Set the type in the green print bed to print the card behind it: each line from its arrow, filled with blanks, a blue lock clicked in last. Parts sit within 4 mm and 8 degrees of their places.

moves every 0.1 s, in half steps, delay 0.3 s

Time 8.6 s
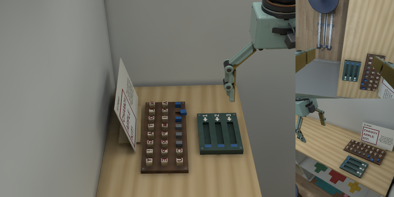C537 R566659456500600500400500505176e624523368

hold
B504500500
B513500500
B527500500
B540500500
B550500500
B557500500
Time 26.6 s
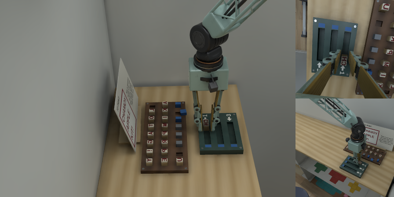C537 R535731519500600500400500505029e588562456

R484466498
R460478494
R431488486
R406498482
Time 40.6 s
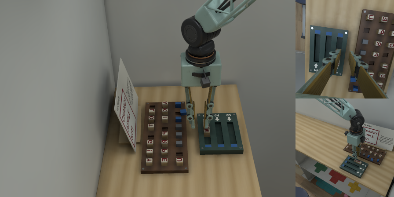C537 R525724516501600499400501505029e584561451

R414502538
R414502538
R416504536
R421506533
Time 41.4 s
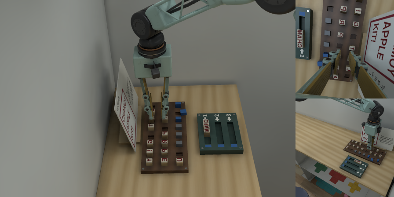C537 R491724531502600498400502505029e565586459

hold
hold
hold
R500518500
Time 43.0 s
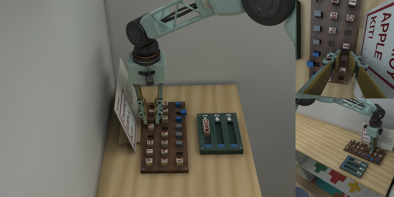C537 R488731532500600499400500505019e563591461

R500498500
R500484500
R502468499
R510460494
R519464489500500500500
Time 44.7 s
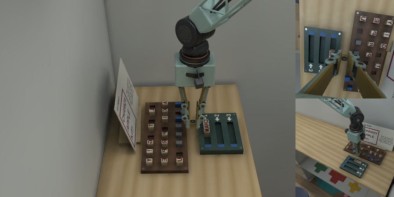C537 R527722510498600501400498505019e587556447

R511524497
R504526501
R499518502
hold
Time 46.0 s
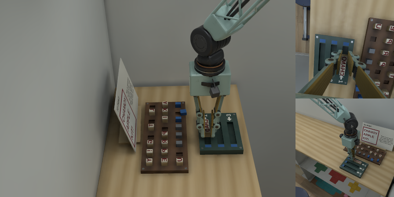C537 R535728507500600499400500505019e588556448

R499514502
R499512502
R499508502
hold
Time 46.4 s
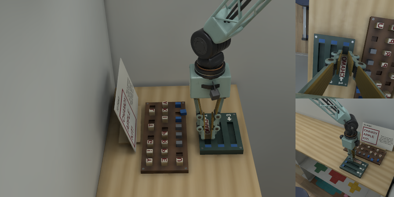C537 R535730507500600499400500505019e587557449

hold
hold
R500500500500500500510
hold
hold
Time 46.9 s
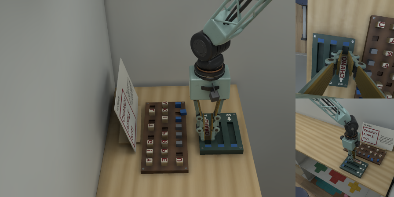C537 R535731507500600499400500505019e587558450

hold
hold
hold
R500494500
R500478500
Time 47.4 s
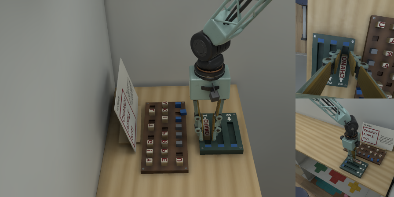C537 R535731507500600499400500505029e587558450

R497466497
R489464493
R471474484
R448486470
R426498458
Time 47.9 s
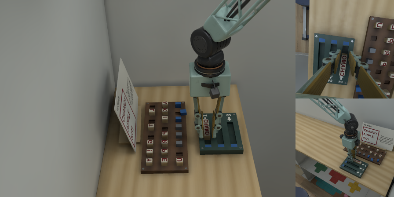C537 R534726507500600500400500505029e588555447

R415502451
R412500448
R410500448
R410500448
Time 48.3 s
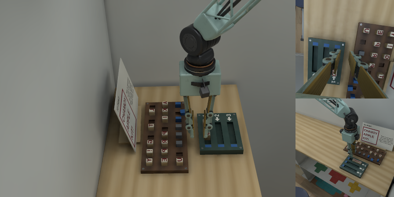C537 R525724502500600499400500505029e583555443

R410500450
R414500451
R417504452
R432508460
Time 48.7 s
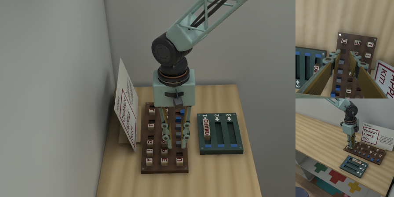C537 R504724490501600500400501505029e570560435

R453508473
R476508488
hold
R498502499
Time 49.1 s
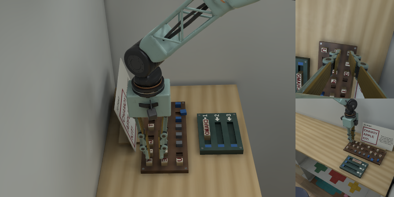C537 R488725480502600500400502505029e562565430

hold
hold
R502520501
R500534500
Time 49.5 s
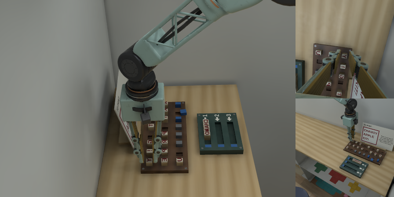C537 R486725480500600500400500505029e561565430

R500534500
R500518500
hold
hold
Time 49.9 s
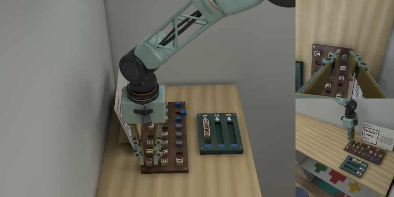C537 R486730480500600499400500505029e559568432

hold
R500500500500500500482
hold
hold
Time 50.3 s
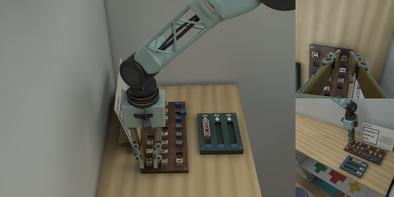C537 R486731480500600499400500505029e559568432

hold
hold
hold
R500490500
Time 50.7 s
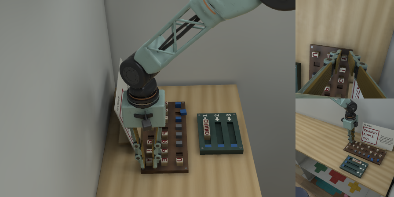C537 R486732480500600499400500505019e559568432

R500474500
R506462502
R513460505
R531468516
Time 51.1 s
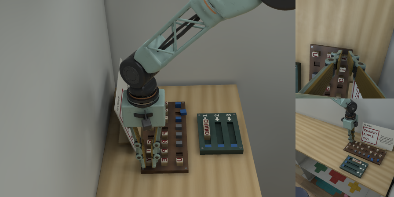C537 R486729480500600499400500505019e560567431

R557478527
R577488537
R587494541
R588500543
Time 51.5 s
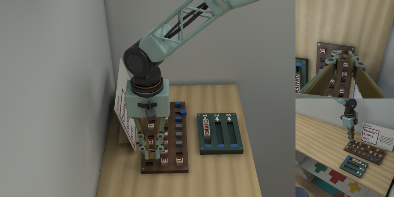C537 R492723483500600500400500505019e566561431

R588502541
R588502541
R588500541
R587498541
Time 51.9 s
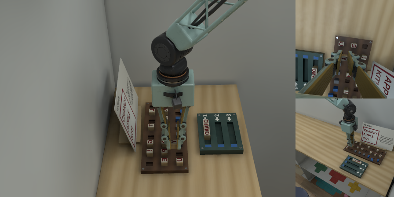C537 R509722490499600499400499505019e574557435

R581500538
R564504531
R538508520
R518516509
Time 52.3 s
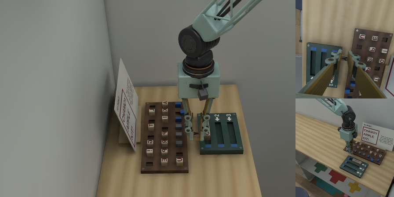C537 R527722499499600499400499505019e585553441

R507524504
R501524502
hold
hold
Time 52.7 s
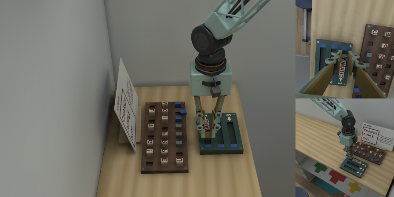C537 R535725502500600499400500505019e589553445

hold
hold
R499502502
R499506502
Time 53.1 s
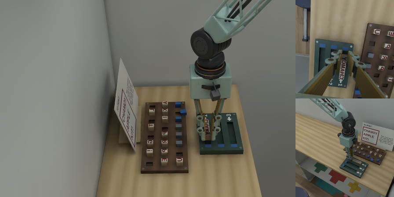C537 R535727503500600499400500505019e588554446

R499512502
R499512502
R501512502
R501510502
R499512502
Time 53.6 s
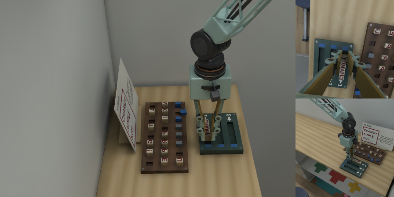C537 R535728503500600499400500505019e587555446

R499510502
R500506500
R500502500
hold
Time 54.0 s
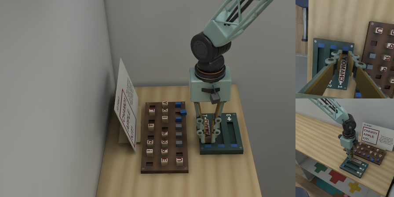C537 R535731503500600499400500505019e586557448

hold
R500500500500500500510
hold
hold
hold
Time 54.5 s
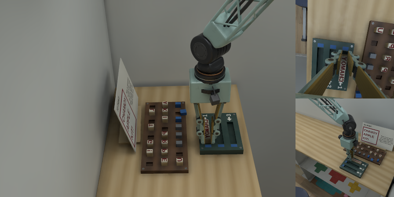C537 R535731503500600499400500505019e586557448

hold
hold
R500492500
R500476500
R497466503
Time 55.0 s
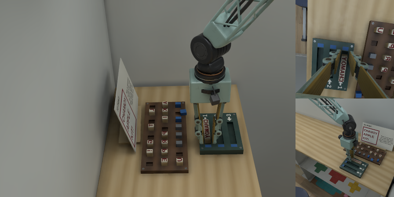C537 R535731503500600499400500505029e586557448

R491466512
R475478531
R458490551
R441500567
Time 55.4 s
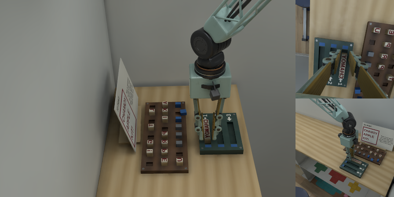C537 R534725504500600500400500505029e588554446

R434504578
R434504578
R440506573
R450508557
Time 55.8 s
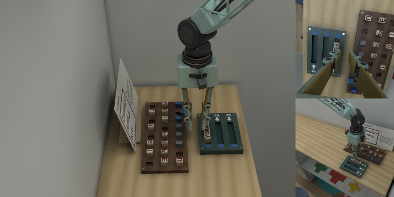C537 R525724515501600499400501505029e585559450

R468512537
R483510518
R494504507
hold
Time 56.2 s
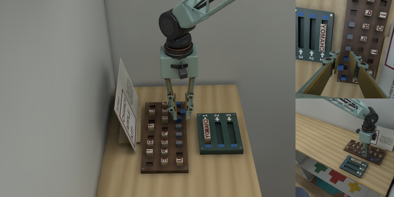C537 R513725530502600498400502505029e577574459

hold
hold
R500518500
R500532500
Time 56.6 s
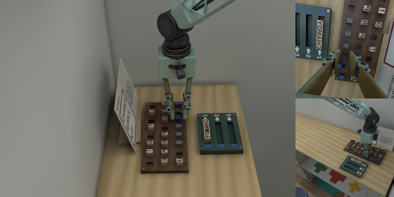C537 R512726530500600499400500505029e577574459

R498532501
R498516501
R500504500
hold
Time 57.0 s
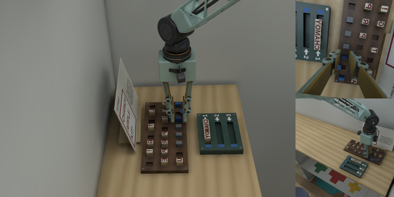C537 R512731531500600499400500505029e576577461

hold
R500500500500500500482
hold
hold
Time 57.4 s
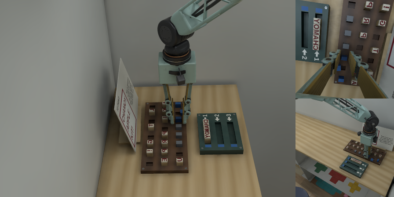C537 R512731531500600499400500505029e576577461

hold
hold
hold
R500498500
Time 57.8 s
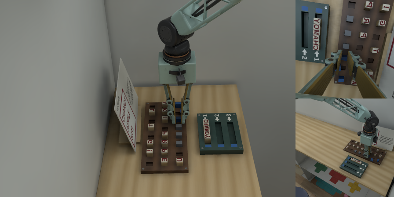C537 R512731531500600499400500505019e576577461

R500484500
R501468498
R506460491
R513464483
R526472463
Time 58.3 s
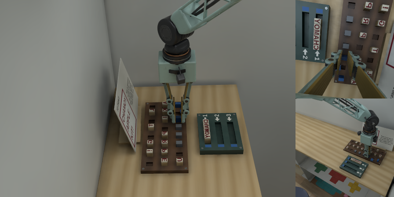C537 R512729531500600499400500505019e576576460

R537482445
R547490431
R549496430
R552498429
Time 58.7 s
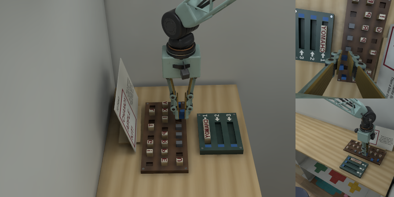C537 R516723525500600500400500505019e579569456

R552498429
R549498432
R543500439
R530506456
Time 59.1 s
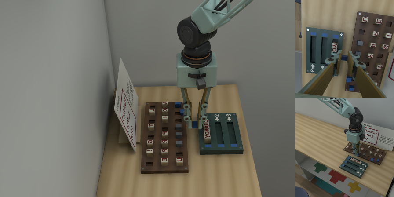C537 R528722508499600501400499505019e586555446

R517512475
R506522493
R502528501
R499520502
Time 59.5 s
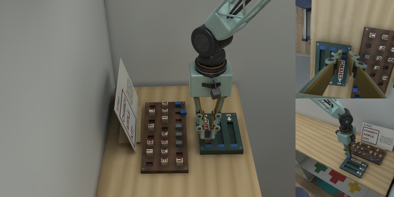C537 R534723498500600500400499505019e589550441

hold
R500498500
hold
hold
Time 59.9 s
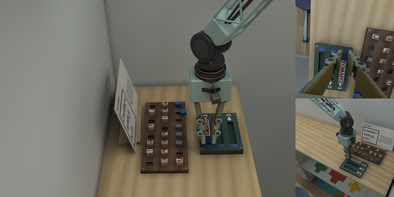C537 R534727499500600499400500505019e587553444

R499504502
R501508504
R501512502
R500512500
R500512500
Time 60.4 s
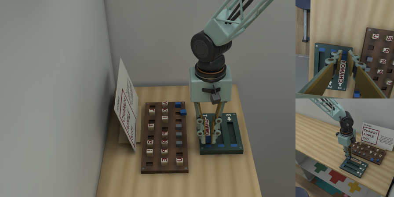C537 R534727499500600499400500505019e587553444

R500512500
R500510500
hold
hold
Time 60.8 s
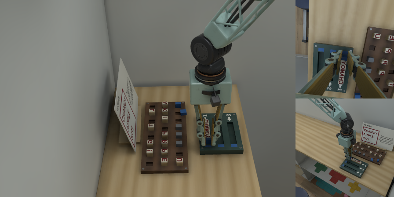C537 R535730499500600499400500505019e586555445

hold
R500506500
R500512500
R500514500
R500516500
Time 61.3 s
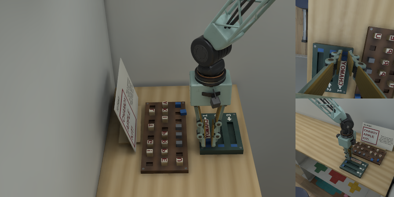C537 R535731499500600499400500505019e586555445

R500518500
R500522500
hold
R500522500
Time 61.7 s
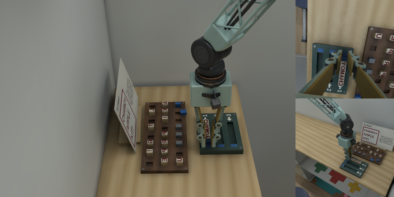C537 R535731499500600500400500505019e586555446

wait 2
R500514500
R500506500
R500502500
R500496500
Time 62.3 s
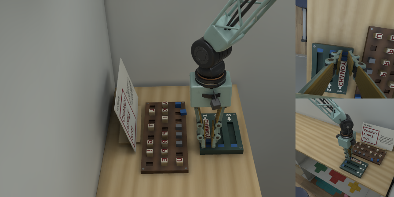C537 R535732499500600500400500505019e586555445

hold
hold
R500500500
hold
hold
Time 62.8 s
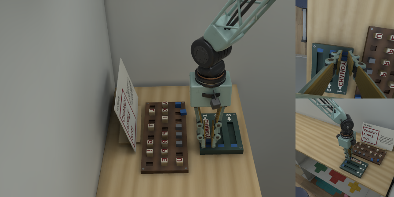C537 R535731499500600499400500505019e586555446

hold
R500500500500500500510
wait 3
R500494500
R500478500
